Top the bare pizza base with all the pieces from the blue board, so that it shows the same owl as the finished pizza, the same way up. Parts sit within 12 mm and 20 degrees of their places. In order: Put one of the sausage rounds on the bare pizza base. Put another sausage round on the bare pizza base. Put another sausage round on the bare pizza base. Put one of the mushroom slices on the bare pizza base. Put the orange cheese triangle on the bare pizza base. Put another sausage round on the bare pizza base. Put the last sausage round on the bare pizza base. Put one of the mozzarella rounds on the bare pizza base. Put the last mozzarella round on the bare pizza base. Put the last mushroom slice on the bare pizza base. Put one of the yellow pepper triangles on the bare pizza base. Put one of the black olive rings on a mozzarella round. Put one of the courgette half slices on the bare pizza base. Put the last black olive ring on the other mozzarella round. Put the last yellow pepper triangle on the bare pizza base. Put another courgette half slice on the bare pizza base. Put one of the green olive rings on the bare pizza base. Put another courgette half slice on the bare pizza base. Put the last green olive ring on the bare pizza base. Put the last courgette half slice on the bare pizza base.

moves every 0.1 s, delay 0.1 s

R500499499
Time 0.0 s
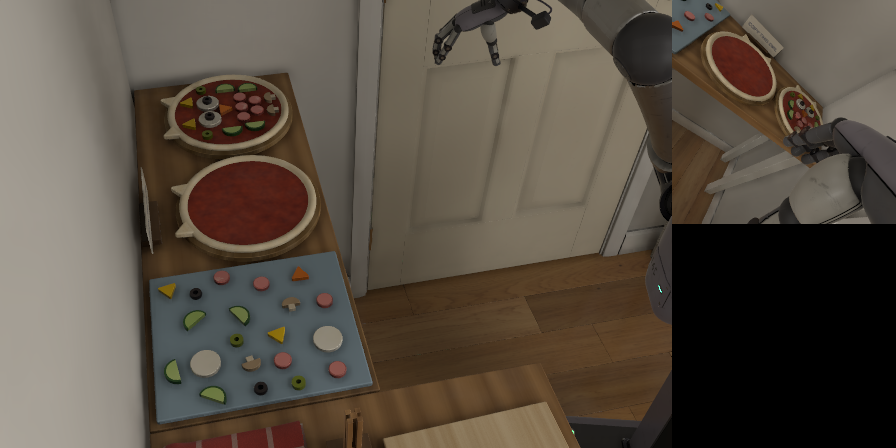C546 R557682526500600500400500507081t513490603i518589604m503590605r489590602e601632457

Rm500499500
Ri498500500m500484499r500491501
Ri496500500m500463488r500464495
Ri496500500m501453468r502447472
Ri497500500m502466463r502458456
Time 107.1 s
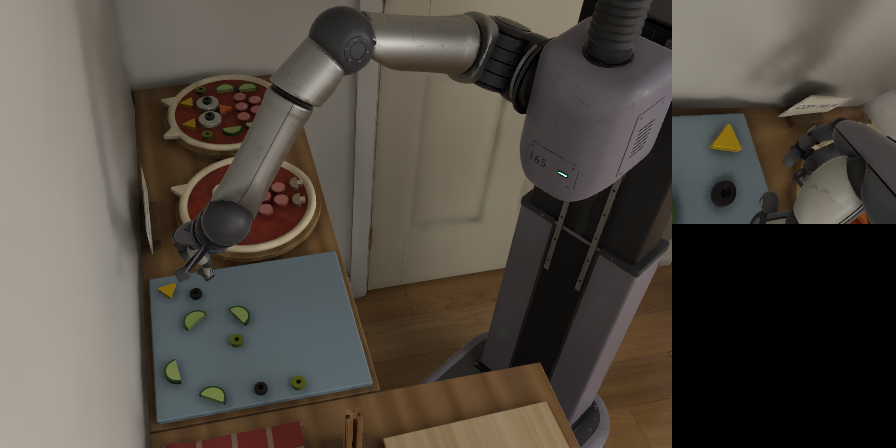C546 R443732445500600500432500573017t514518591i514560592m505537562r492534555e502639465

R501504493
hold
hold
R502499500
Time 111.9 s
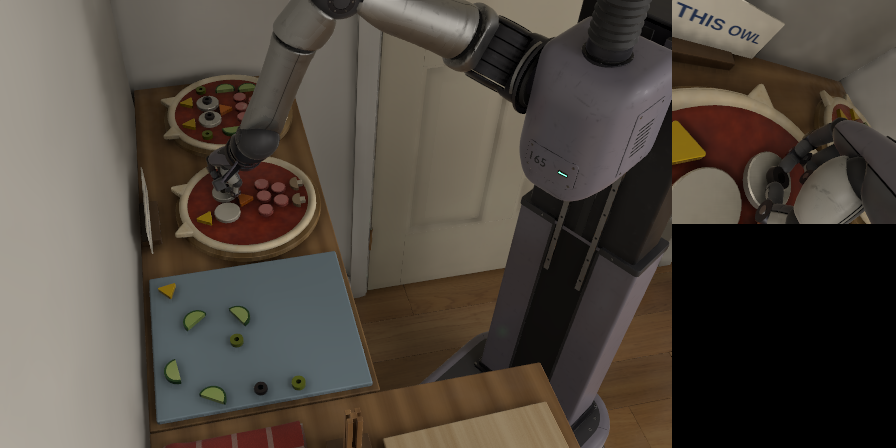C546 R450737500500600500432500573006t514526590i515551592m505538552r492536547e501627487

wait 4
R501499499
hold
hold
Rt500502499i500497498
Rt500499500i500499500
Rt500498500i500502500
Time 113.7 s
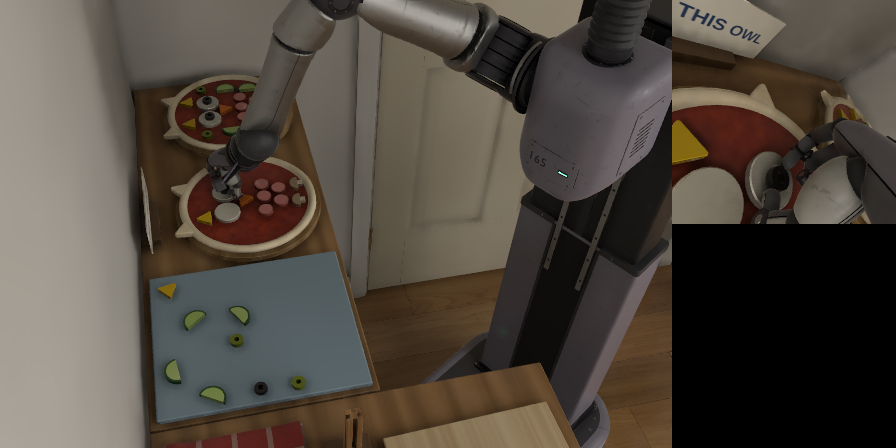C546 R450737500500600500432500573015t514520591i514558592m505537559r492534552e501626487

R501487499
R501484494500498500500
R500483485500493500500
R498486469500486500500
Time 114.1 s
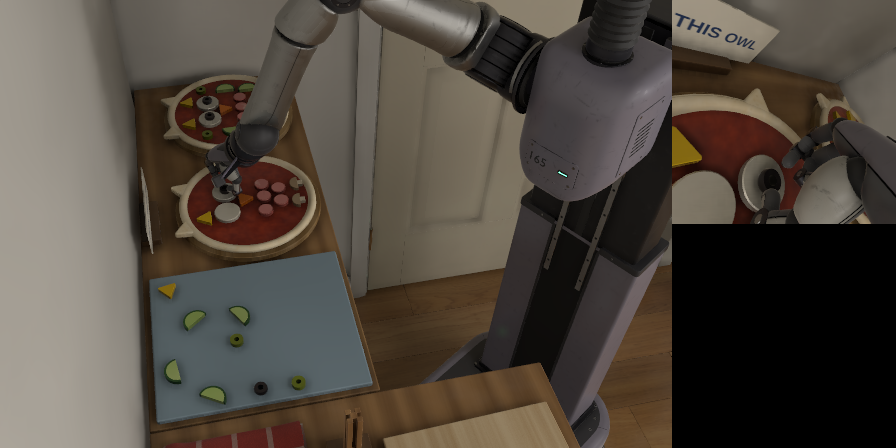C546 R449733499500600500431500572014t514520591i514558592m505536562r492534555e503623487

R496492450500478500500
R494496435500472500500
R493499426500468500500
R493499423500466500500
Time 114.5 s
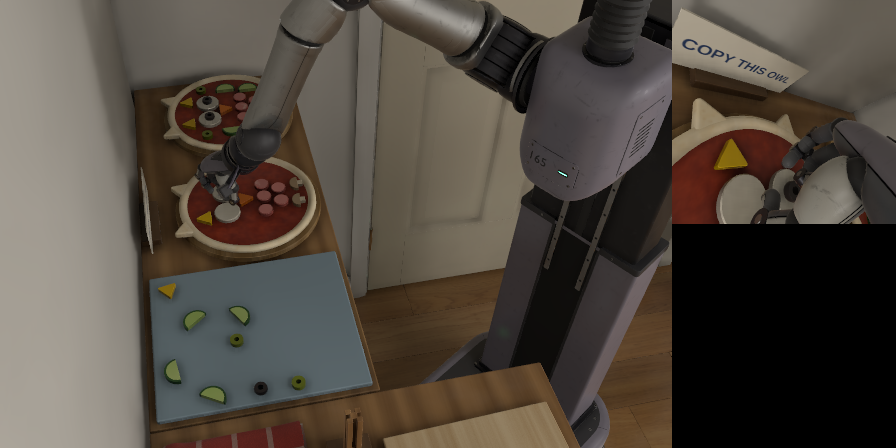C546 R448730482500600500415500552014t514520591i514558592m505536562r492534555e505622480

R494499422500465500500
R494499422499465500500
R493499422499465500500
R493499422499465500500
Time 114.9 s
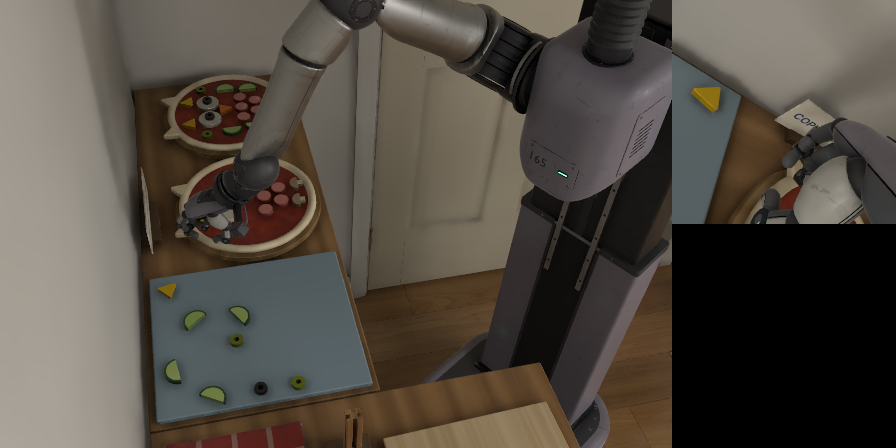C546 R445731453500600500400500510014t514520591i514558592m505536562r492534555e506625471

R493499422500465501500
R492499423500465501500e520525444
R492498422499465501500e529535433
R493498423499466500500e527540442
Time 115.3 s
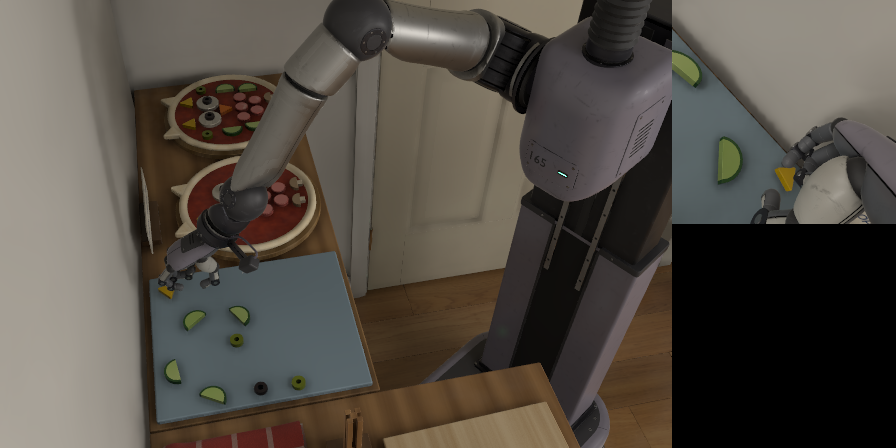C546 R443731431500600501403500474014t514520591i514558592m505536562r492534555e512633454

R496499427499469500500
R497504443500475500500
R497509460500482500500
R498509476499489500500
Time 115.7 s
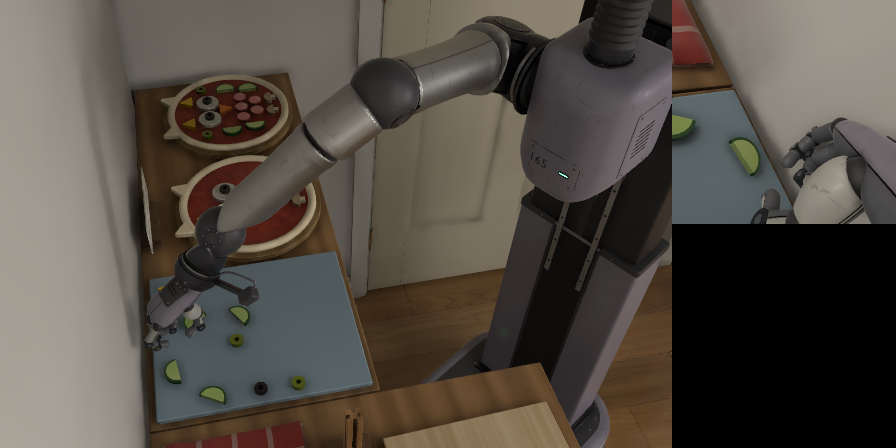C546 R441732406500600501419501441014t514520591i514558592m505536562r492534555e515646445

R499506488
hold
hold
hold
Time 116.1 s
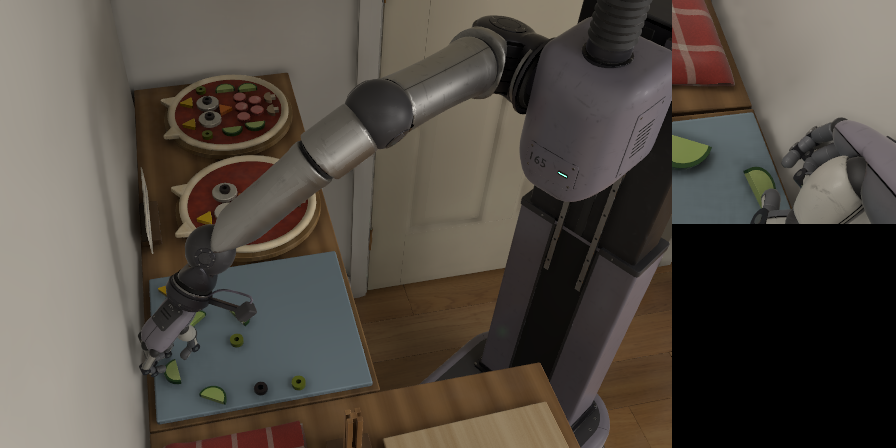C546 R441734403500600500422500437014t514520591i514558592m505536562r492534555e514649445

hold
hold
hold
R500498501
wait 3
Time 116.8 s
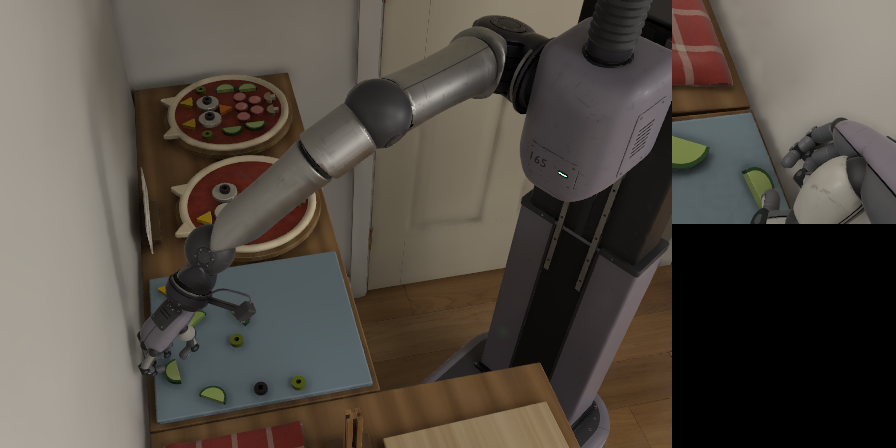C546 R440734403500600500422500437014t514520591i514558592m505536562r492534555e514649445

R500503500
R499506500
R499509500
R499510500500501501500
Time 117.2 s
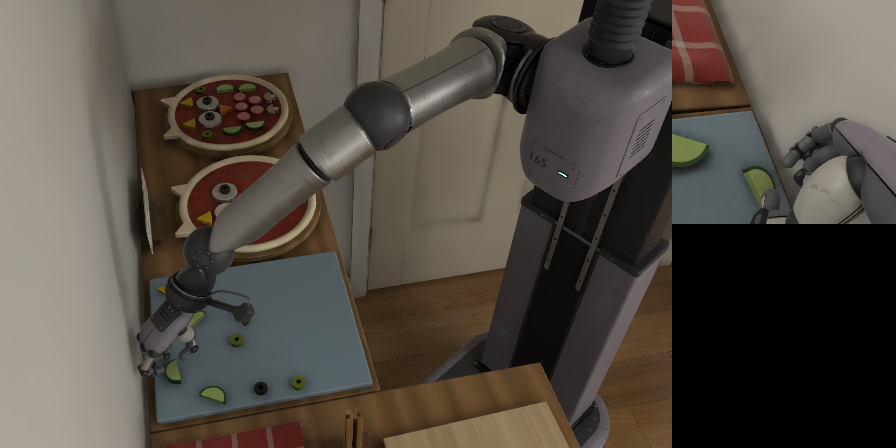C546 R440736403500600500422500437014t514520591i514558592m505536562r492534555e513651445

R500511500
R500513500
R501511500500500500500
R501508500
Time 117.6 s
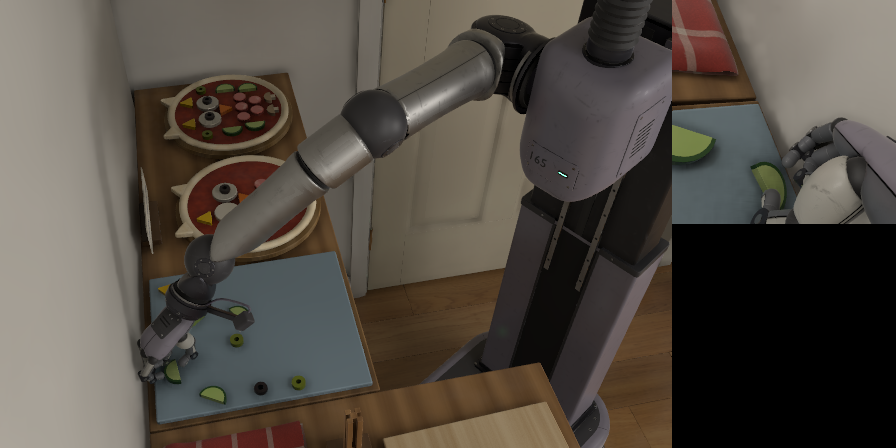C546 R439740403500600500422500438014t514520591i514558592m505536562r492534555e513655445

R501504500
hold
hold
hold
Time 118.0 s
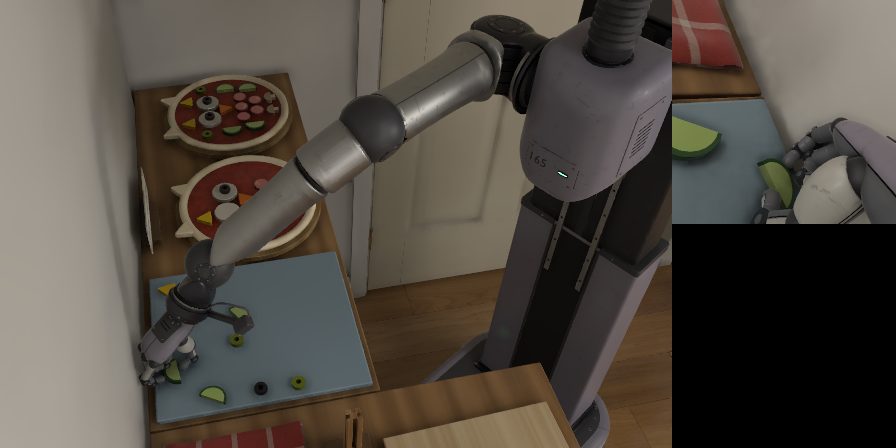C546 R439741403500600500422500438014t514520591i514558592m505536562r492534555e512656446

hold
hold
R502499500
hold
hold
R502499500
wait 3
Rt500505500i500495500
hold
Ri500495500
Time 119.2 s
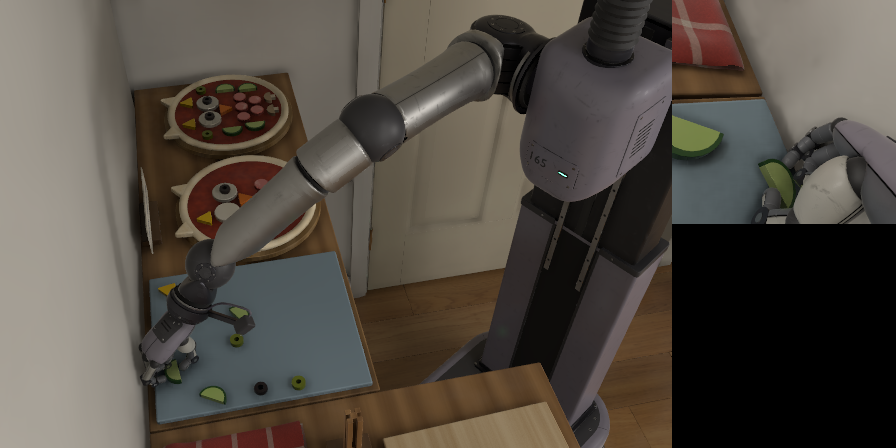C546 R439741403500600500422500438010t514523591i514555592m505536562r492534555e512656446

Rt500499499i500499499
Rt500501498i500497498m500500499r500500499
Rt501504498i501495497m500500497r500500497
R501498500
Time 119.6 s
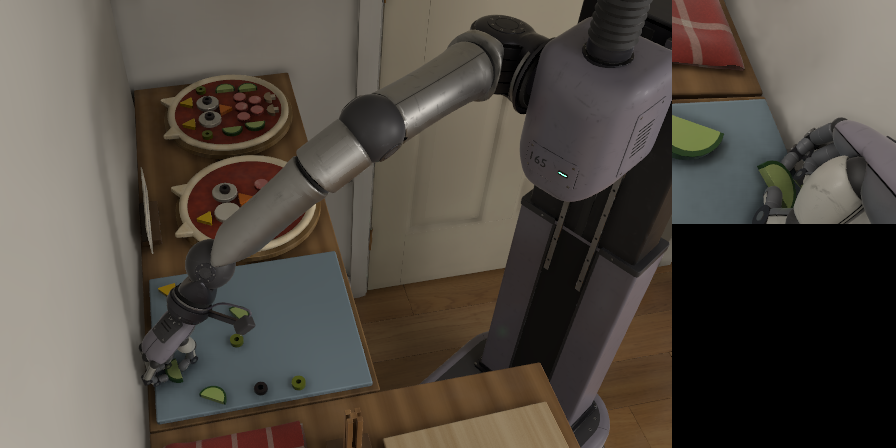C546 R439741403500600500422500438009t514523590i515553591m505536560r492534553e512656446

R501496500t501505499i501495499m500500497
R501492500m500500497r500500498
R502488500t500506498r500500498
R503484506500497500500i500495498m500500497r500500498
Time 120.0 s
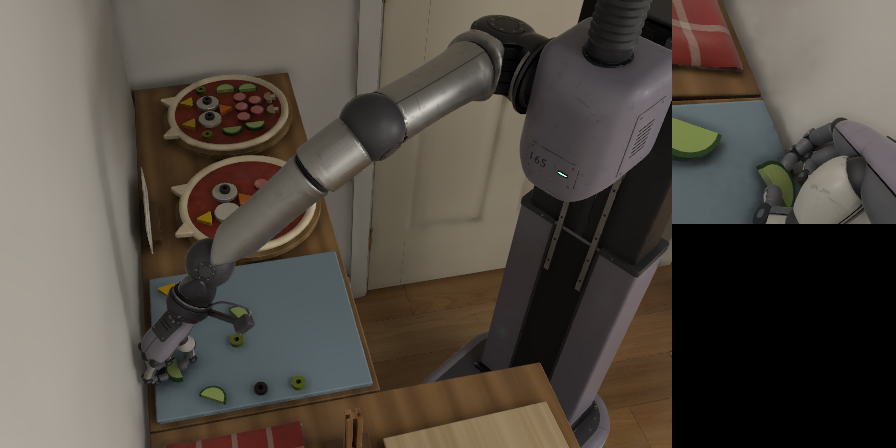C546 R439740403500600500422500438008t515524590i515553591m505536557r492534551e513655446

R507481516500491500500
R511480536501482500500t501506498i501494498m500500497r500500498
R519479553500472500500
R526481567500463500500
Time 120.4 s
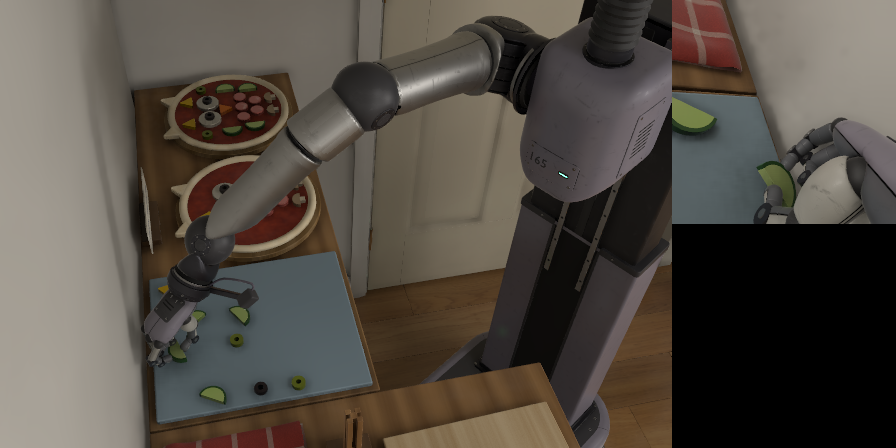C546 R443733416500600501437501422008t514524591i515553592m505536554r492534549e507641456

R531486573499456500500m500501499r500501499
R533492577499454500500
R533497580500453499500
R532499582501454499500
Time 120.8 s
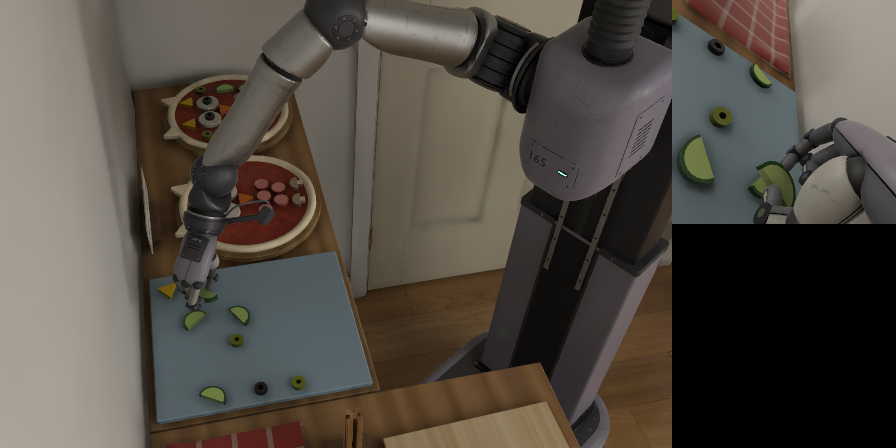C546 R453730441499600499485499401009t514524591i515553592m505537553r492535548e499631481

R531500583501454499500r500501499
R530501580501456499500e498500535
R527502574501460499500e498503526
R523505560501467499500
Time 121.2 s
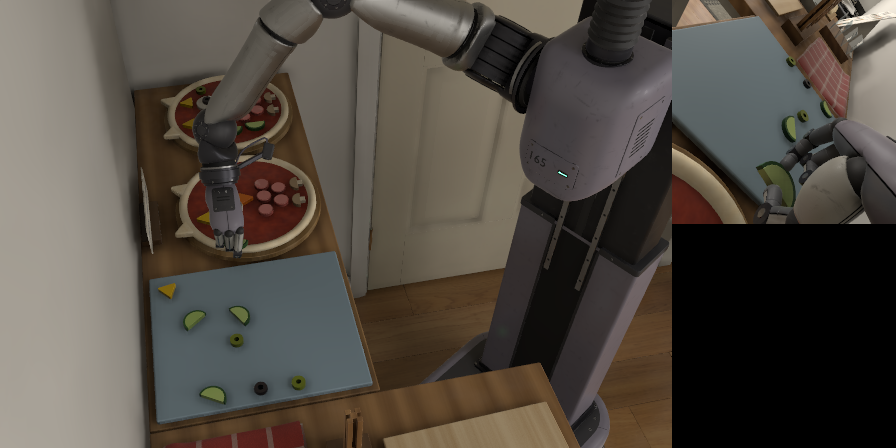C546 R462731467499600499534499406009t514524591i515553592m505537553r492536547e499630495

R517509545501476499500
R511513528502485499500
R505514515502492499500
R502513506
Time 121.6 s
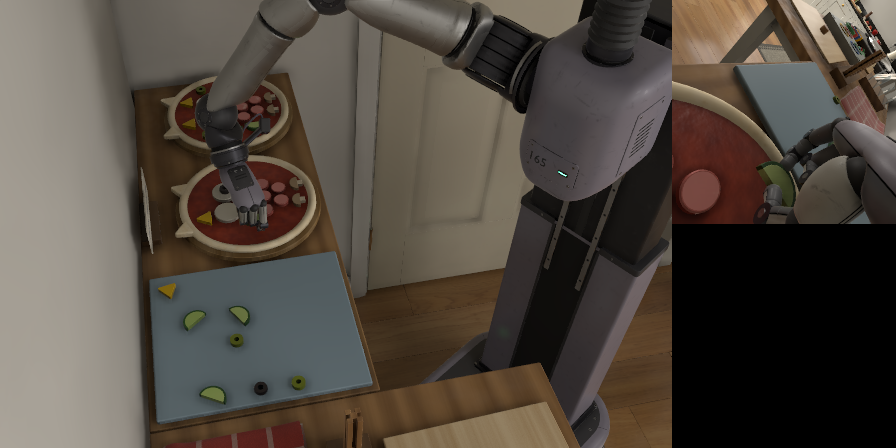C546 R465734476500600500549500413009t514524591i515553592m505537553r492536547e497633498

R501513502
R501511500
R501508500
R501505500
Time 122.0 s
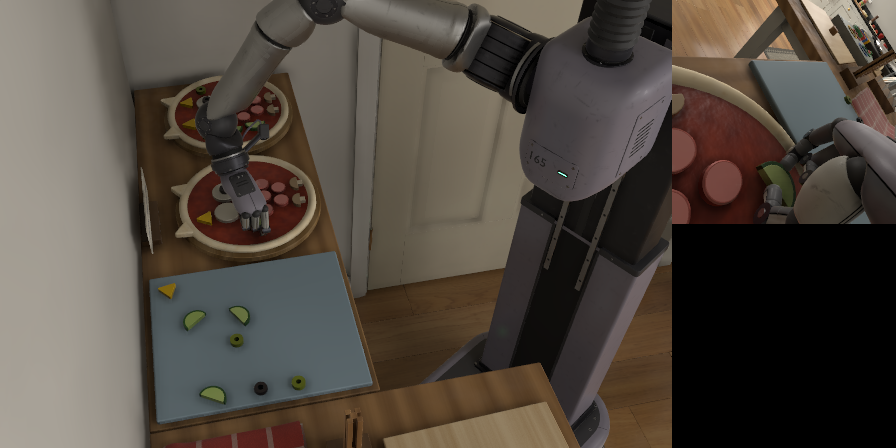C546 R465738477500600500550500414009t514524591i515553592m505537553r492536547e496636498

hold
hold
hold
Rt501505498i501496498
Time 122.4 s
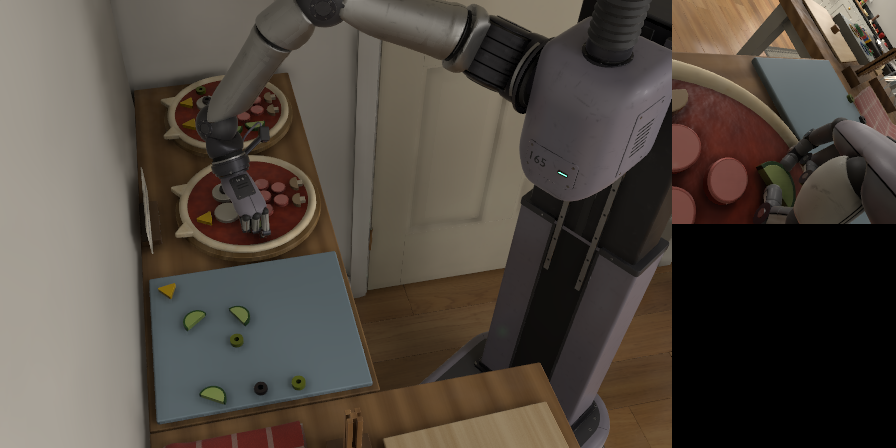C546 R465739477500600500550500413009t515524591i515553592m505537553r492536547e496637498

Rt500502499i500499499
Rt500499500i500501500
Rt500497500i500502500
Rt500496500i500503500
Rt499496500i499503500
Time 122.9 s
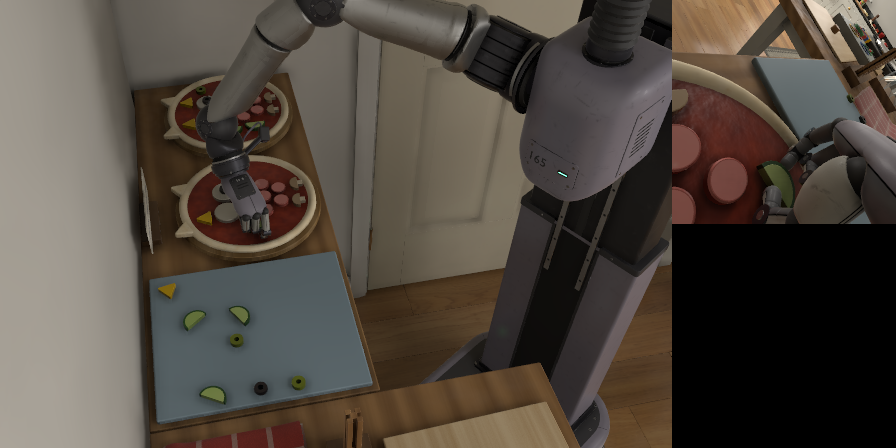C546 R465739477500600500550500413012t515521591i515555592m505537553r492536547e496637498

Rt499498500i499503500m500500502r500499502
Rm500500505r500499504
Rt500501500r500498505
R501497499m500500505r500499505
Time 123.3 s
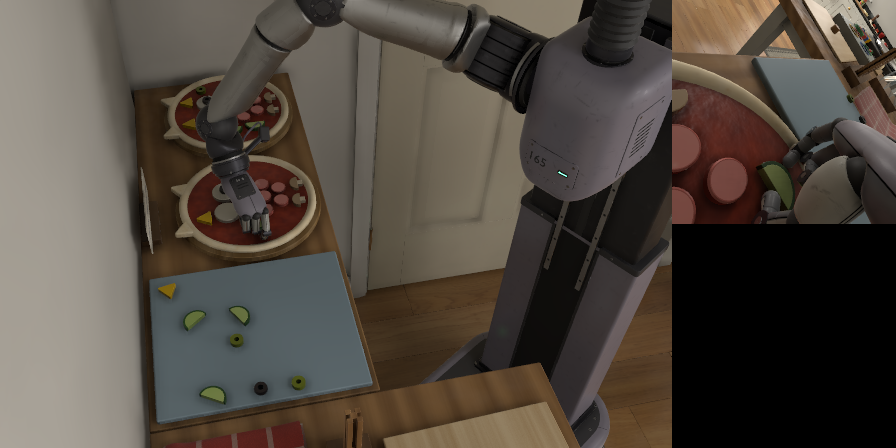C546 R465739477500600500550500413015t514520591i514558592m505537558r492534552e496637498

R501494499m500500504r500500504
R501489500m500499504r500500503
R501485498
R502482491500502500500
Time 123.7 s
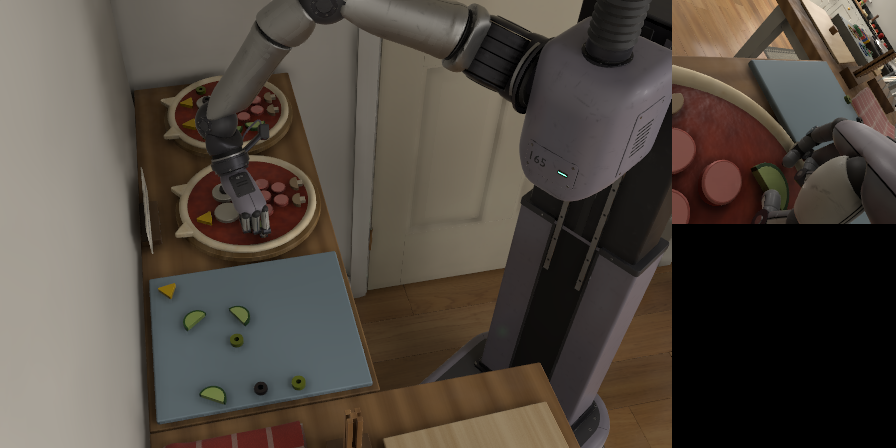C546 R465736477500600500550500413015t514520591i514558592m505536562r492534555e497635499

R503481479500504500500
R505484460500507500500
R506488444500509500500e505488474
R507493433500511500500e505492468
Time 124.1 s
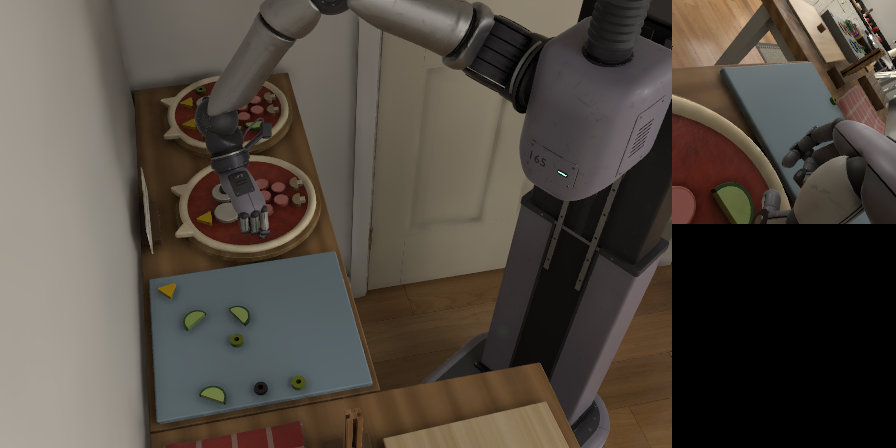C546 R466731466500600500544500410014t514520591i514558592m505536562r492534555e499630494

R507497427500512500500e504497465
R508499425500513500500e505499465
R508499425499513500500e505502463
R508499425499513501500
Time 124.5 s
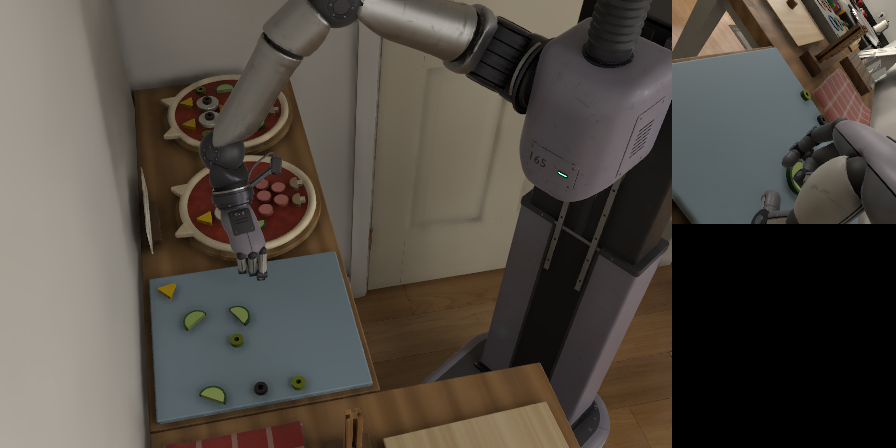C546 R468730441500600501531501405014t514520591i514558592m505536562r492534555e500629482

R508499425499512501500
R508499425499512500500
R508499426499512500500
R507501432499512500500
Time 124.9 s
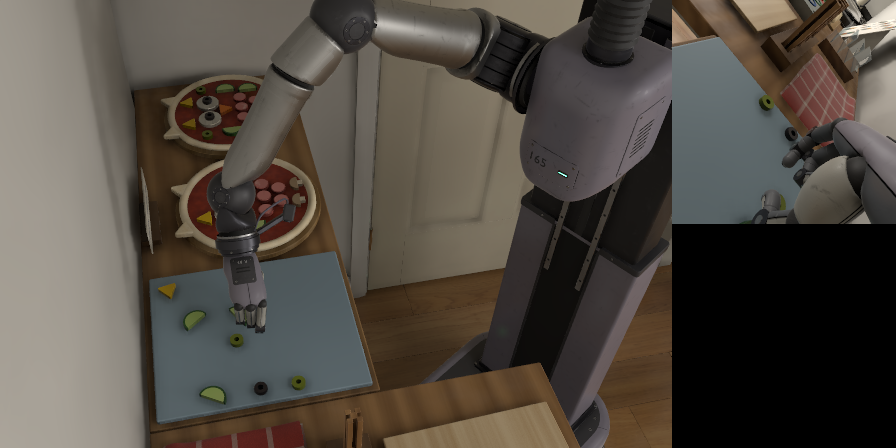C546 R471730416500600500517500401014t514520591i514558592m505536562r492534555e504632468

R507502440500511501500
R505507454500508501500e512516469
R504509468500505501500e508516477
R503509483499503500500e504512487
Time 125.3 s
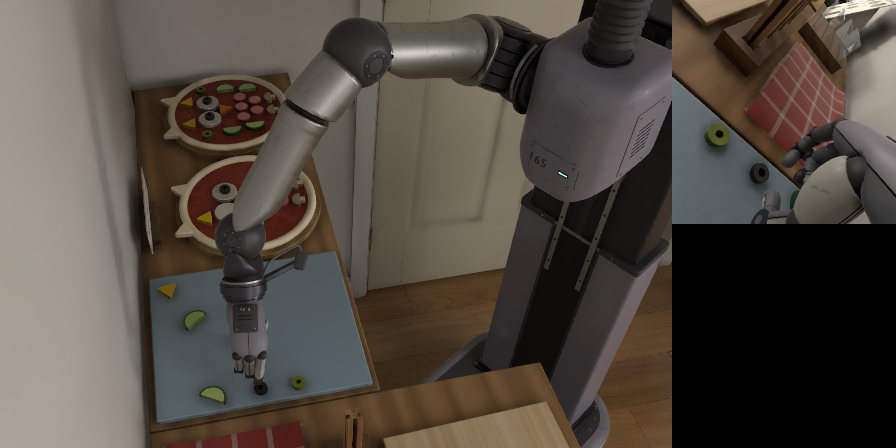C546 R473733399500600501507501400014t514520591i514558592m505536562r492534555e508637457

Re501506495
hold
R501499500
hold
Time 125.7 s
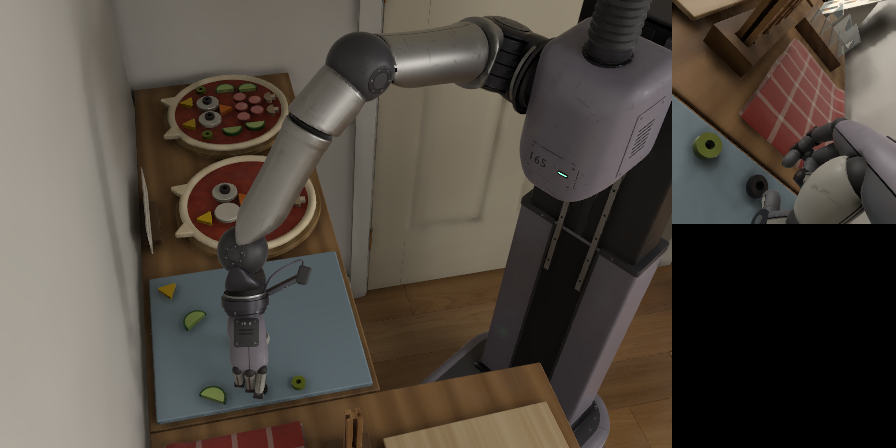C546 R473734397500600500505500400014t514520591i514558592m505536562r492534555e508638455

hold
R500505500
R500512501
R500517501
R501517501
